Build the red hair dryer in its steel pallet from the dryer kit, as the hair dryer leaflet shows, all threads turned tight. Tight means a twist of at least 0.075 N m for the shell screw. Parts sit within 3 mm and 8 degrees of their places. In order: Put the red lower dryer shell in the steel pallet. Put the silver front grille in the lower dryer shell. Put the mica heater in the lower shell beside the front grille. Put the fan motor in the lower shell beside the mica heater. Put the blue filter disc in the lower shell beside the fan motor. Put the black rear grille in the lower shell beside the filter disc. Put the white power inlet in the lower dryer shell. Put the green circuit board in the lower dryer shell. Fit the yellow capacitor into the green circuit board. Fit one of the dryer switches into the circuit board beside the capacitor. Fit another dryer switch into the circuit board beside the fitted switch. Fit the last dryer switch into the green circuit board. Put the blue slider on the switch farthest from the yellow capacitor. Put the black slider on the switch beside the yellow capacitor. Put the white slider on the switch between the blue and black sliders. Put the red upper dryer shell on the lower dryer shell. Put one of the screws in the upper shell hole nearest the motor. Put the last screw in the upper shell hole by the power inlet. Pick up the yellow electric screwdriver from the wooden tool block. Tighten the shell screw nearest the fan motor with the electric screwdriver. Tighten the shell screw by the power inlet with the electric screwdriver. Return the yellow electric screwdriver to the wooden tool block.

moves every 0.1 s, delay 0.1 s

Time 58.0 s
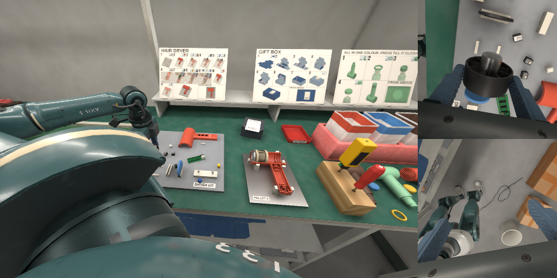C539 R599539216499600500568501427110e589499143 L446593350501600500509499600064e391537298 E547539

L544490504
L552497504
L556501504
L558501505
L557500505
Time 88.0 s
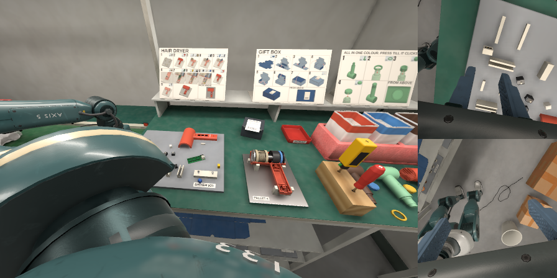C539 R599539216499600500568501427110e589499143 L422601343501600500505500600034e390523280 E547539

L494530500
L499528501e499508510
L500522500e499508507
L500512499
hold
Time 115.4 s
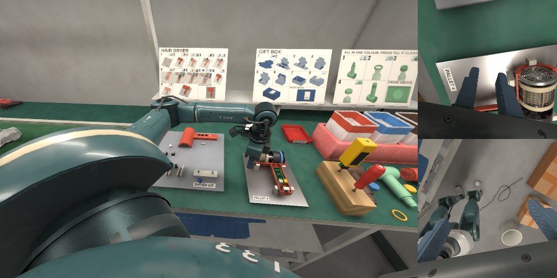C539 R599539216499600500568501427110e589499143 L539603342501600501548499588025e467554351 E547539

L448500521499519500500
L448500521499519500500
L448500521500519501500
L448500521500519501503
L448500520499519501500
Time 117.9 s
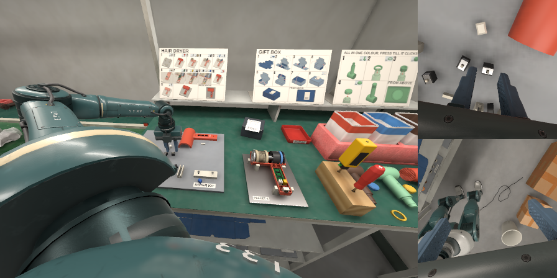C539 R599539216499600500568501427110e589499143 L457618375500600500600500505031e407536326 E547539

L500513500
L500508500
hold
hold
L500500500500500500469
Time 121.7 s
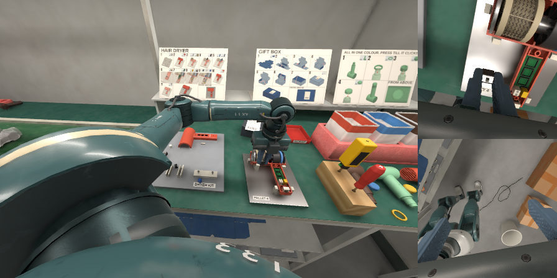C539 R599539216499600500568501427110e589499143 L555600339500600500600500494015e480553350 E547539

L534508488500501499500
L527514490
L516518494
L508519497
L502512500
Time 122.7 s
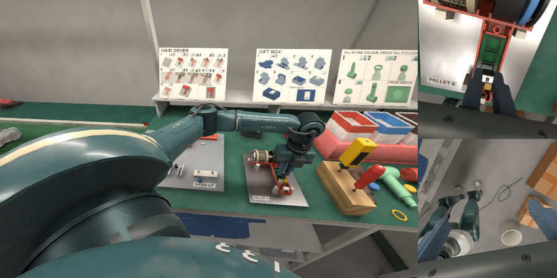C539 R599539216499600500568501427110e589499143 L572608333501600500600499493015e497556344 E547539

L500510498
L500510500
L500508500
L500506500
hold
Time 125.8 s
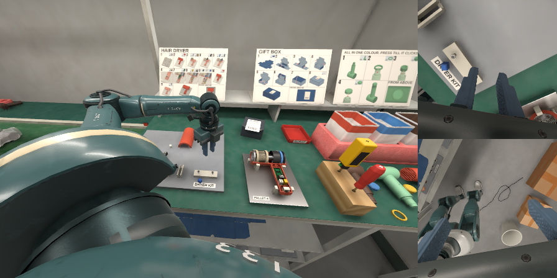C539 R599539216499600500568501427110e589499143 L499602357500600501574500568027e427546342 E547539

L447500517500483500500
L447499518500483500503
L447500518500483501500
L448500518500483501500
L450500517500483500500e481488477
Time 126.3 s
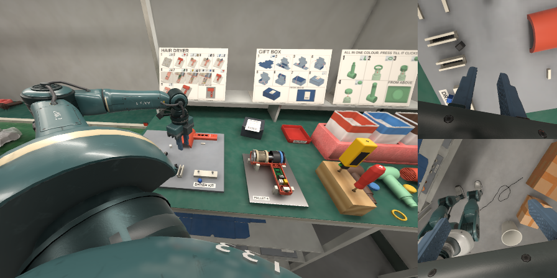C539 R599539216499600500568501427110e589499143 L471602367500600500549500587030e409536328 E547539

L453500516500484500500e484493480
L460503513500487500500e489495485
L468509511500491501500
L478519507500495501500
L488526504501497500500
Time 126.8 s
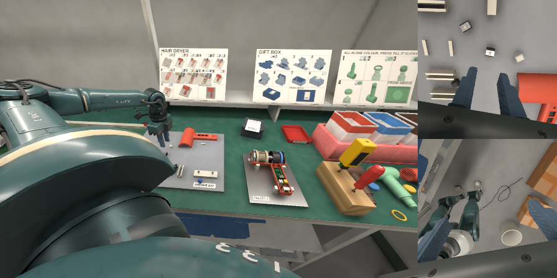C539 R599539216499600500568501427110e589499143 L450606374500600500528500596030e402532319 E547539

L494527502
L498522501
L500512500
L500505499
hold
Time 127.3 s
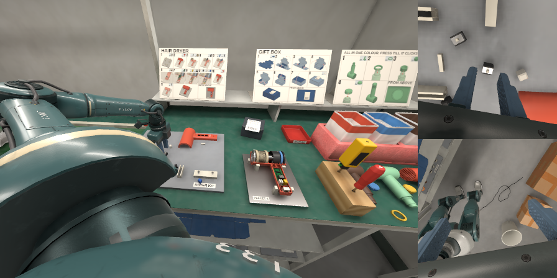C539 R599539216499600500568501427110e589499143 L448616375500600500526500597030e403532321 E547539

hold
L501506501
L501513501500501499500
L501516500
L500514500
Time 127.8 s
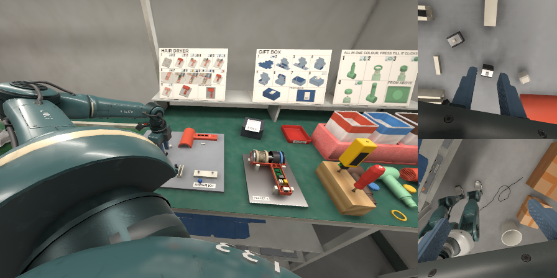C539 R599539216499600500568501427110e589499143 L448620375501600500527499596030e404533322 E547539

L500508500
L499503500
hold
L500500500500500500470
hold
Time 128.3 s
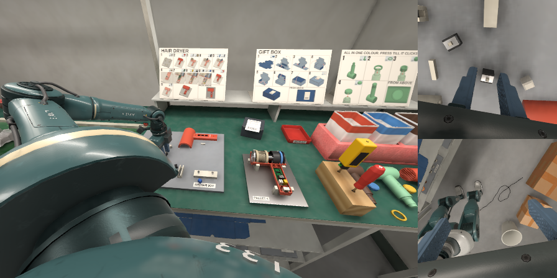C539 R599539216499600500568501427110e589499143 L448623375501600500527499596029e405533323 E547539

hold
hold
hold
hold
L500489500
L501477500
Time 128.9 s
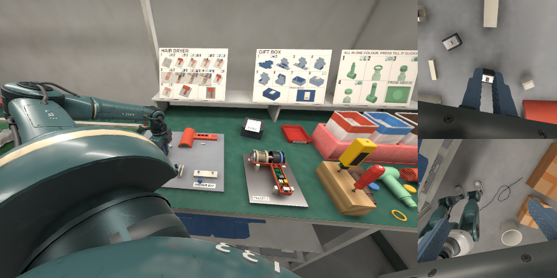C539 R599539216499600500568501427110e589499143 L448622375501600500527500596015e405533323 E547539

L502466500
L503462499
L503461499e493499490
L505462499
L513467497499503500500
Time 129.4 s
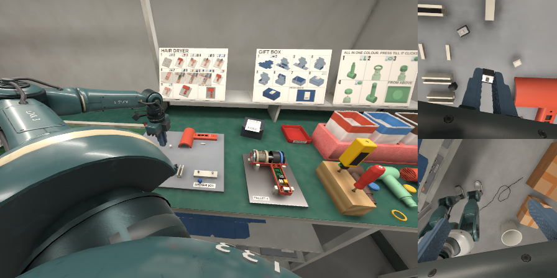C539 R599539216499600500568501427110e589499143 L449604375501600501527499596015e402531319 E547539

L524474493499507500500
L536486490500511500500
L544495488500514500500
L550500486500517500500
L552501485500517500500
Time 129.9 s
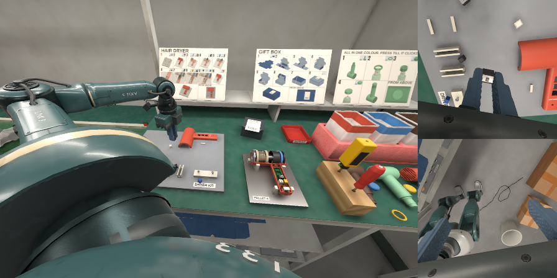C539 R599539216499600500568501427110e589499143 L466594370501600500544500590015e405533323 E547539

L553501485500517500500
L553500484500518500500
L553500484500518500500
L553500485500517499500
L552501485500517499500e542513525
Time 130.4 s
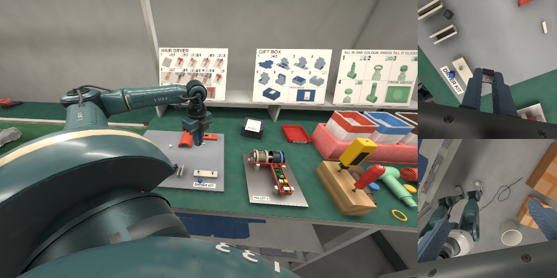C539 R599539216499600500568501427110e589499143 L493594361500600500570500571015e420541337 E547539

L552501485500517499500e544514522
L552500485500517500500e548512520
L552501484499517500500
L553500485500518500500
L553500485500518499500
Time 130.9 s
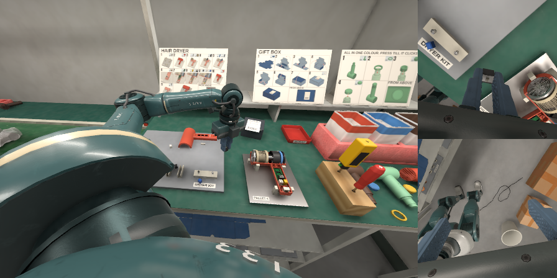C539 R599539216499600500568501427110e589499143 L521595353500600500589500546015e444549348 E547539

L553500484500518499500
L552500485500517499500
L552501485500517500500
L552500485501517500500
L550500485501517499500
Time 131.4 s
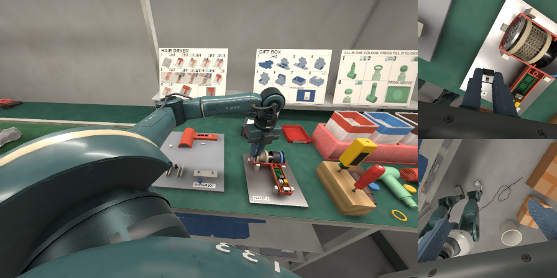C539 R599539216499600500568501427110e589499143 L549595345500600499599500516015e472552351 E547539

L547501486500515499500
L540504489500512499500
L532509491500510499500
L521518494500506499500
L512526496500503500500
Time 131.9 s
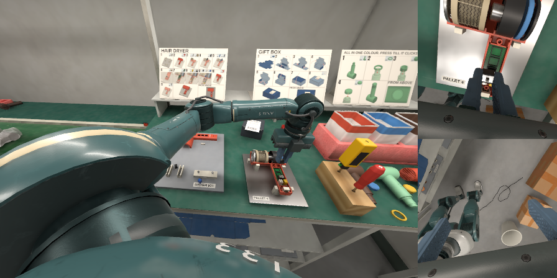C539 R599539216499600500568501427110e589499143 L570597339501600500600499492015e494552346 E547539

L505527498
L501523499
L500513500
hold
hold
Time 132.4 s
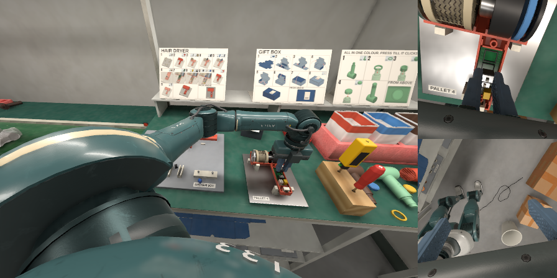C539 R599539216499600500568501427110e589499143 L572608338500600500600500491015e497557343 E547539

hold
L500506500
L500512499
L500513499
L500510500
hold
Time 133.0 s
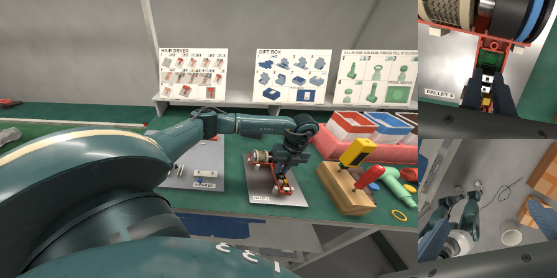C539 R599539216499600500568501427110e589499143 L572612338500600500600500491015e497559343 E547539

hold
L500500500
hold
L500500500500499500510
L500500500500499500509
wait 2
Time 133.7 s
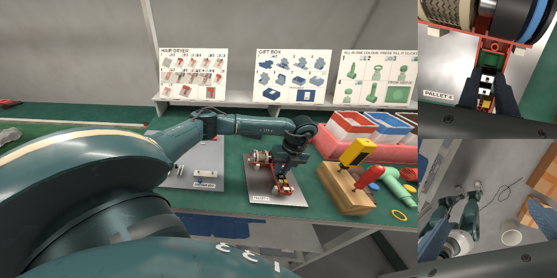C539 R599539216499600500568501427110e589499143 L572613338500600500600500492024e497559343 E547539

L500499500
L500492500
L500484500
L498483501
L493485501500499500500
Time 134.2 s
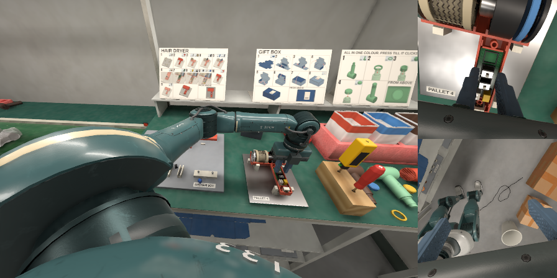C539 R599539216499600500568501427110e589499143 L572609338501600500600499492024e497558343 E547539

L482486503500494500500
L470486506500488500500
L457491509500482500500
L449497510500478500500
L445500510500476500500
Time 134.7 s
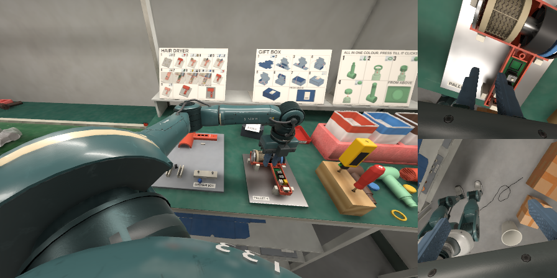C539 R599539216499600500568501427110e589499143 L557603341501600500599499512024e485556348 E547539

L444500511499475501500
L443500511499475501500
L444500511500475501503
L443500511500474501500
L443500511500474500500
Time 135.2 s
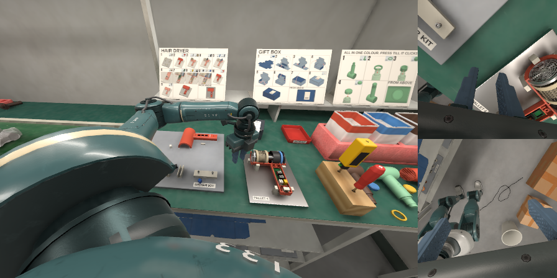C539 R599539216499600500568501427110e589499143 L528603347501600501584499554027e455554350 E547539

L444500511500475500500
L444500511499475501500
L443500511499475501500
L443500510500475500500
L443500511500475500500
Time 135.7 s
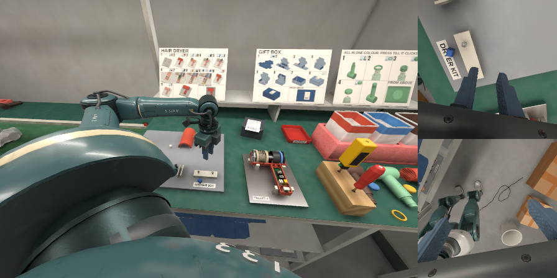C539 R599539216499600500568501427110e589499143 L498603353501600500550500586027e426546341 E547539

L444500511500475501500
L444500511500475501500
L444499511500475500503e471476465
L443499511500475500500e475479465
L444500511500475500500e479483467
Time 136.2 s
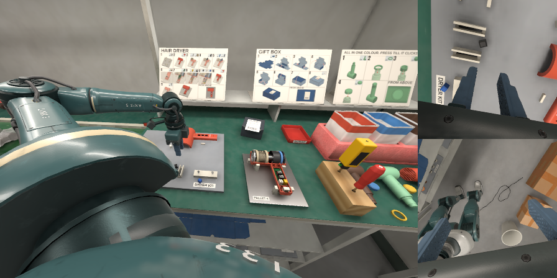C539 R599539216499600500568501427110e589499143 L468602359501600500506500600030e406532324 E547539

L445500511500476501500e483486470
L448500510500477501500
L455503508500480500500
L463508507500485500500
L475518505500491501500
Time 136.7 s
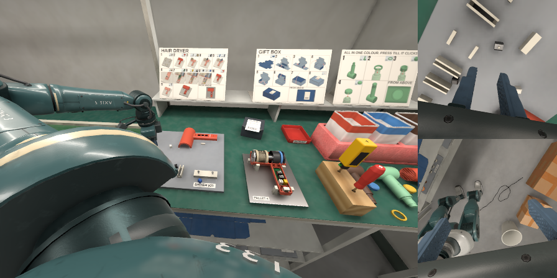C539 R599539216499600500568501427110e589499143 L441604364501600500466500594030e397524309 E547539

L484526503500495501500
L493527501
L498523500
L500514500
L500505500
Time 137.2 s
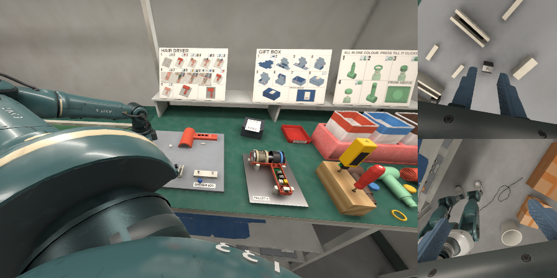C539 R599539216499600500568501427110e589499143 L436616365500600500460500592030e398525310 E547539

hold
hold
L501507500
L501514501501501499500
L501516501
L500514500
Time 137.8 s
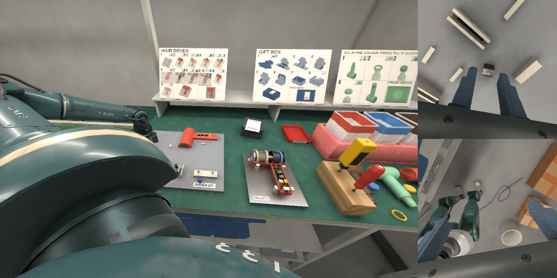C539 R599539216499600500568501427110e589499143 L436619365501600500461500592030e399525312 E547539

L500508500
hold
hold
L500500499500500500470
hold
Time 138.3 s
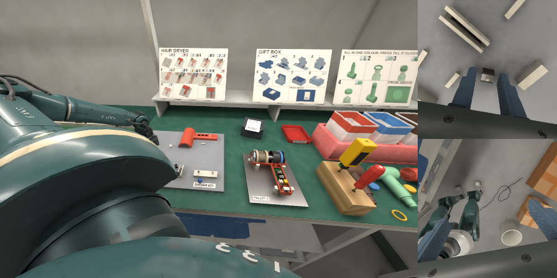C539 R599539216499600500568501427110e589499143 L436623365501600501461500592030e399526313 E547539

L500500500
hold
hold
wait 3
L500488500
L500475500e494497488
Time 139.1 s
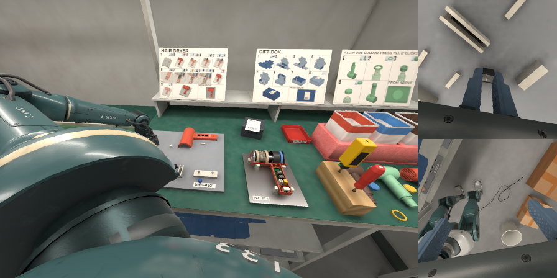C539 R599539216499600500568501427110e589499143 L436623365501600501461500592015e399526313 E547539

L502465500
L503460500
L504459500
L507460499499499500500
L518468497500497500500
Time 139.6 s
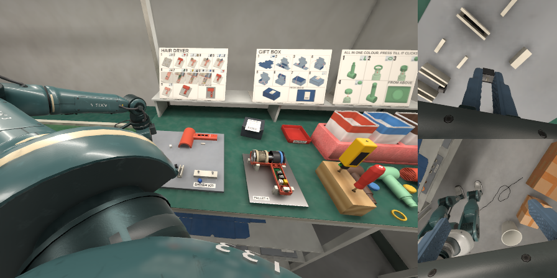C539 R599539216499600500568501427110e589499143 L437605365501600501461499592015e396523307 E547539

L529478496500494500500e502504507
L542489494500490500500e507509518
L551497493500488500500e512511527
L555501491499487500500e516516533
L557501492500487500500
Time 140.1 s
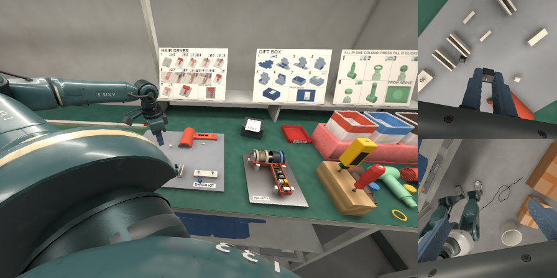C539 R599539216499600500568501427110e589499143 L454594362501600501449499586015e399525312 E547539

L557500492500487500500
L557501491500487500500
L556500491500487499500
L557500491500486499500
L557500491500486500500
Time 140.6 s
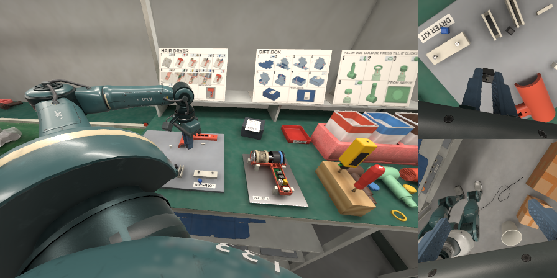C539 R599539216499600500568501427110e589499143 L483595357500600501431500572015e413537332 E547539

L558501491500486500500
L557501491500487499500
L557501491500487499500
L556500491501487500500
L557500491501487500500e559513513
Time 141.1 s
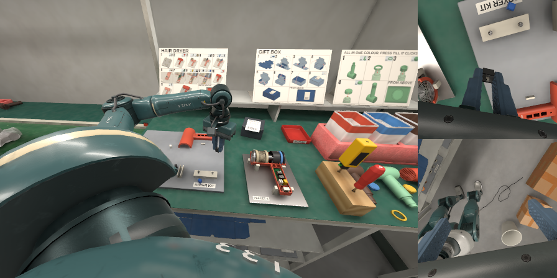C539 R599539216499600500568501427110e589499143 L513595353501600500415501553015e439552347 E547539

L557500491500487500500e558507509
L557500491500486499500e557506504
L556500491500486499500
L556500491500487499500
L555501492501488500500
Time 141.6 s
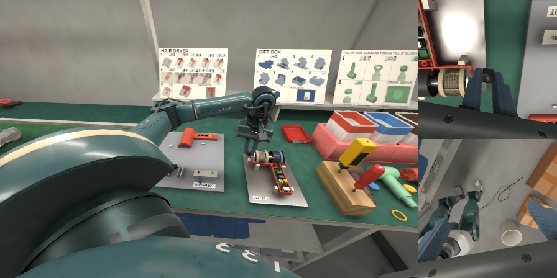C539 R599539216499600500568501427110e589499143 L543595348501600500405501530015e470557350 E547539

L552501492501488500500
L545503493500490499500
L536508495500492499500
L524518497500495499500
L515526498
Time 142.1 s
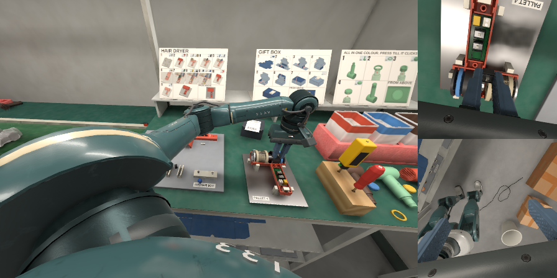C539 R599539216499600500568501427110e589499143 L568596344500600500401500511015e495557344 E547539

L507528499
L502524500
L499514501
L499505500
hold
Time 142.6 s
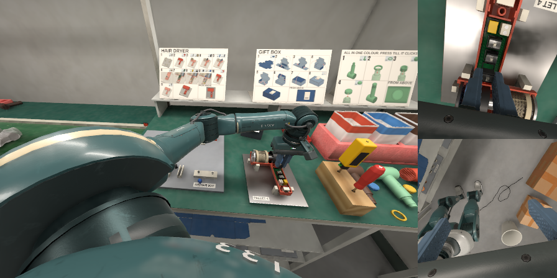C539 R599539216499600500568501427110e589499143 L573608343501600500400501509015e497561342 E547539

L500500500
L500501500
L500506501500499501500
L500511501501498501500
L500513501
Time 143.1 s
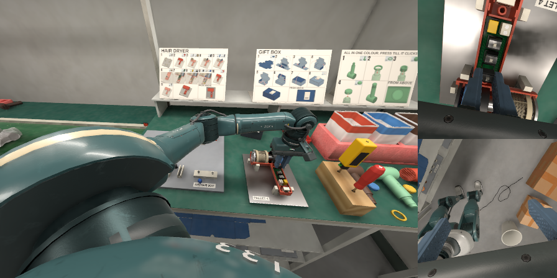C539 R599539216499600500568501427110e589499143 L573610343500600500400500508015e497562342 E547539

L500510500
L500506500
hold
L500500500
hold
L500500500500500500510
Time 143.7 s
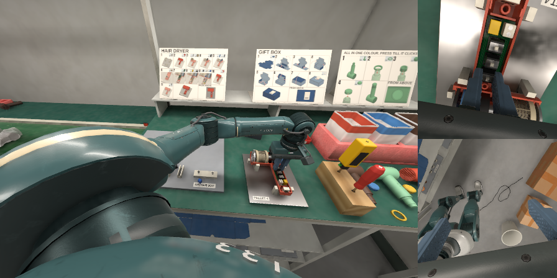C539 R599539216499600500568501427110e589499143 L573613343500600501400500507015e497563341 E547539

L500500500500500500509
hold
hold
L500498500
L500489500
L500479500
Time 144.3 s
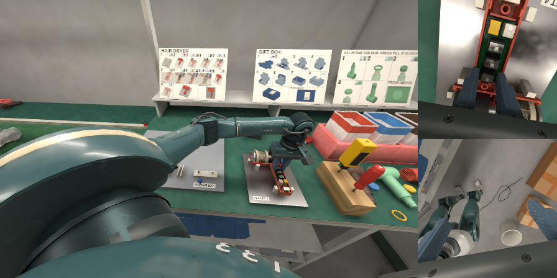C539 R599539216499600500568501427110e589499143 L573613343500600501400500507024e497563341 E547539

L500477500
L499481500
L494482500
L487483499499502501500
L475486497499505500500
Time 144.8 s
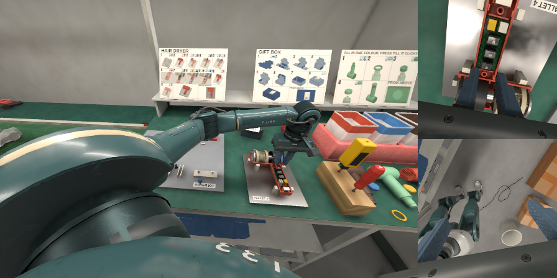C539 R599539216499600500568501427110e589499143 L572603343500600501400500507024e497559343 E547539

L463491495500507500500
L453496495500509500500
L447499494499511501500
L444500494499513501500
L443500494499513501500
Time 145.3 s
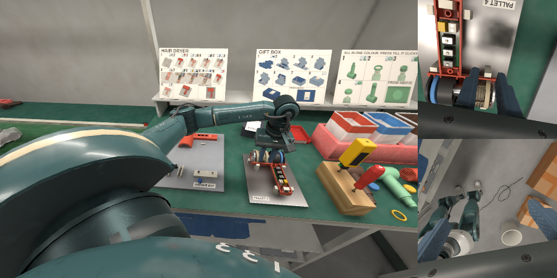C539 R599539216499600500568501427110e589499143 L552598341500600501402500521024e478559349 E547539

L444500494499512500500
L444501493499512500503
L443500493500512501500
L443500493500512501500
L444500493499512500500
